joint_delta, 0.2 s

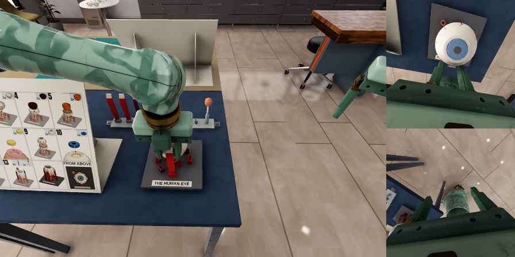R joints 143 65 -124 111 -108 108 -140, 455 -352 220, 1 -1 -100, -56 -83 0, 93. L joints 119 23 -109 114 125 -87 111, 426 67 129, 2 1 -100, -1 -100 -1, 33. Torso joints 257. Base. Camera 180 2 490, 67 2 -74, 3 -100 0

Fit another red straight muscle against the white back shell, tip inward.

L515503505502520492498500 B500500500
